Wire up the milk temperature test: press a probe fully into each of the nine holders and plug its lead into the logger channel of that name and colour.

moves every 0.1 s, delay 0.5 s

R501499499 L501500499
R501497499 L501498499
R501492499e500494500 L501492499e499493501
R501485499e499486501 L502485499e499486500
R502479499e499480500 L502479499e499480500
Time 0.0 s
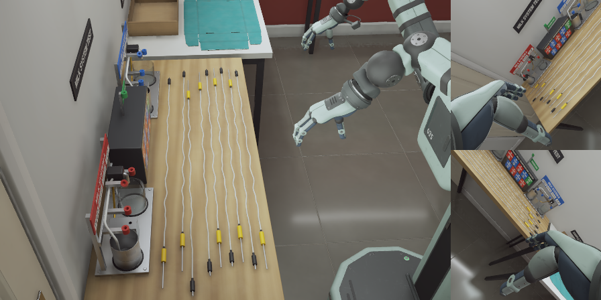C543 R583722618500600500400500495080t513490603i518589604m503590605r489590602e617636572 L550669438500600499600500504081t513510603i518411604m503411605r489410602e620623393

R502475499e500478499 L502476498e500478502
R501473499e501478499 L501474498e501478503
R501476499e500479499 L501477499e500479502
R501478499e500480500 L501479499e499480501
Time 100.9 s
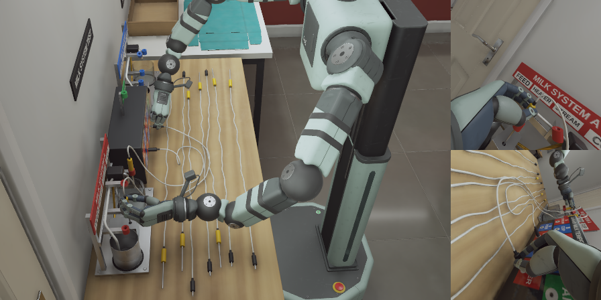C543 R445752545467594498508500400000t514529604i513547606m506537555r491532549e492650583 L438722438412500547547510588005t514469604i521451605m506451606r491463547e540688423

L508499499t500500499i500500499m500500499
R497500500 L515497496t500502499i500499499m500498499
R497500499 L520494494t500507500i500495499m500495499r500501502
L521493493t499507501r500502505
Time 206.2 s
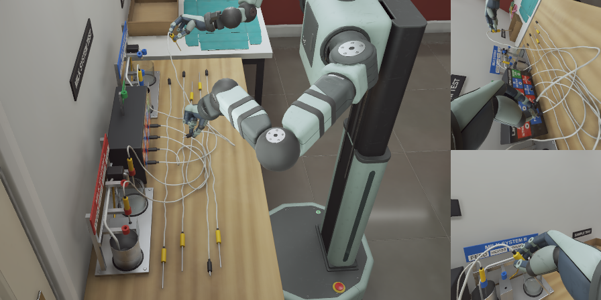C543 R456700601429547447431473568007t513529605i520549606m505549605r492536546e537646652 L474721503469594485544500410000t514470604i514452605m506463553r492468549e526665423

R480497491484507507500e483525486 L481521533501510500500e485510536
R475502490487506506500e481525482 L481523525500507501500e490511531
R473507490490505505500e482524481 L483523517500505501500
R478507492493504504500e485518483 L489517511501503500500
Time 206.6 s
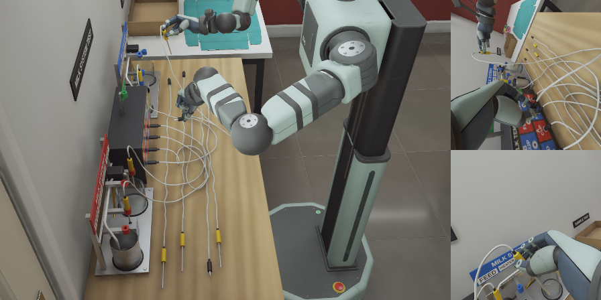C543 R450696598421526445440485578007t513529605i520549606m505549605r492536546e527649647 L467723523467594492523500403000t514470604i514452605m506463553r492468549e513667438

R486505494495503503500 L494511506501502500500
R494501496 L498505503500501501500
R499500498
L501499499
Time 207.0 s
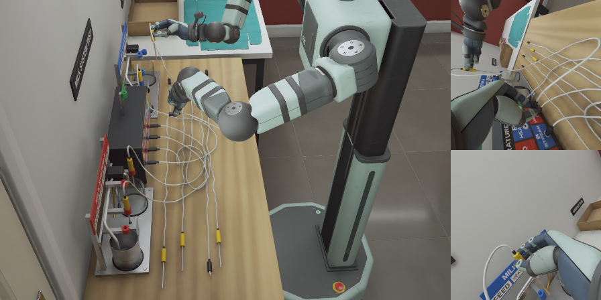C543 R439696595415507449448498586007t513529605i520549606m505549605r492536546e520660641 L458731536466594496509499400000t514470604i514452605m506463553r492468549e507671453

hold
hold
hold
hold
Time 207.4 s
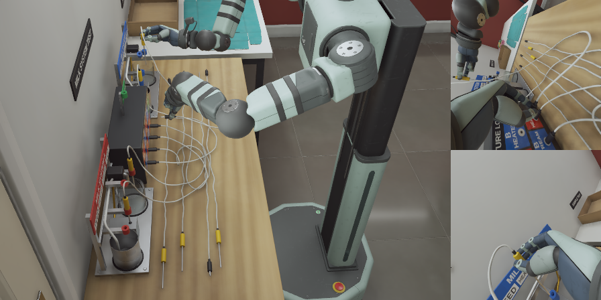C543 R433698593413501452452502587007t513529605i520549606m505549605r492536546e515665636 L455736539466594498506500400000t514470604i514452605m506463553r492468549e505674459

R502498498 L502499498
R502498497
hold
hold
L501499499
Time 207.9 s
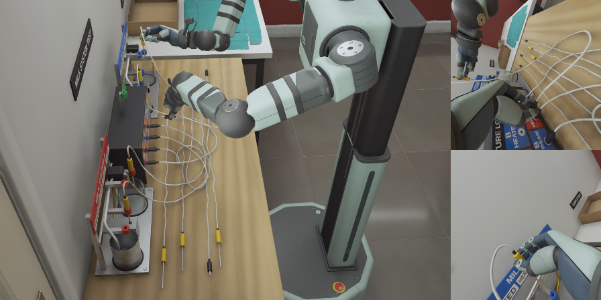C543 R433698593413501452452502587007t513529605i520549606m505549605r492536546e515665636 L455736539466594498507500400000t514470604i514452605m506463553r492468549e505674459

R501501499 L499499499
R498507500501500499500 L488500498500498500500
R494513501502500498500 L478501498500497500500
R494513501502500498500t502517494 L479501499500497500500
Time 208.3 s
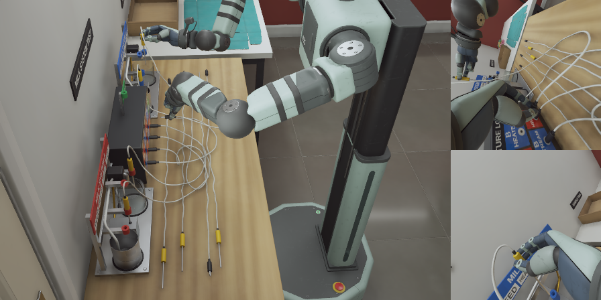C543 R433698592413501452452502587007t513529605i520549606m505549605r492536546e515665636 L455736539466594498507500400000t514470604i514452605m506463553r492468549e506674458

R495510500 L486500499
R497507499 L491500498
R499506499 L493499498
R501505499 L495499499
R501504499 L496499499
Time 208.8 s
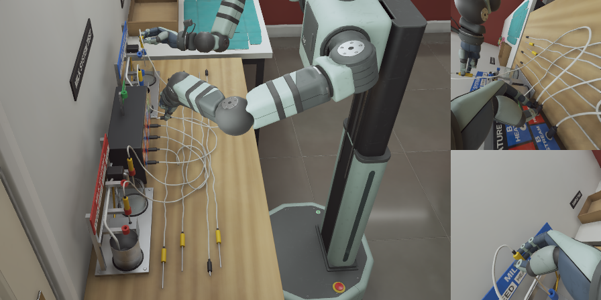C543 R432701593413503452452501588007t513529605i520549606m505549605r492536546e514666635 L450737538466594497509500400000t514470604i514452605m506463553r492468549e504673461

L497499498
R501503498501500499500
R501503498
hold
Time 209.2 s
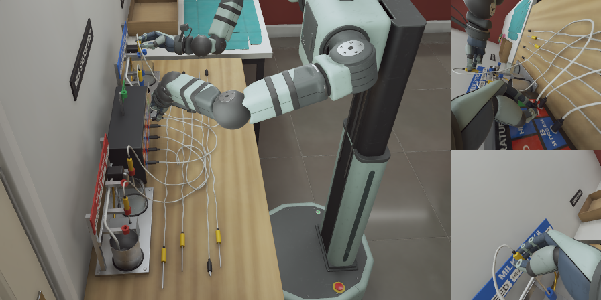C543 R429705593413504452452501587008t513529605i520549606m505549605r492536546e513667634 L445737538467594496510500401000t515470604i514452605m506463553r492468549e503672465

Li503514494
R502502499 L500499499i502513495
R503498499 L498499498
R505493499 L496498497
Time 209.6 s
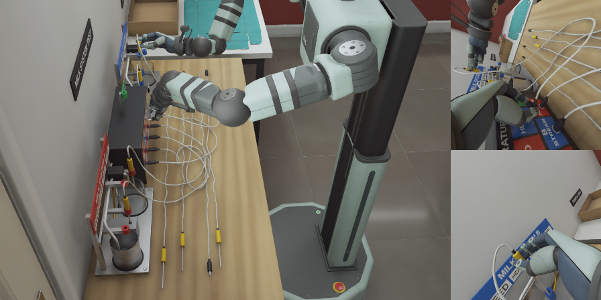C543 R429705593413503452452501588008t514529605i520549606m505549605r492536546e513668633 L444737538466594496510500401000t517469604i514452605m506463553r492468549e503671466

R507487498 L495498497t497486494i502514495
R509484498 L496498497
R509488498 L499499498
R506493498 L499500499i502510497
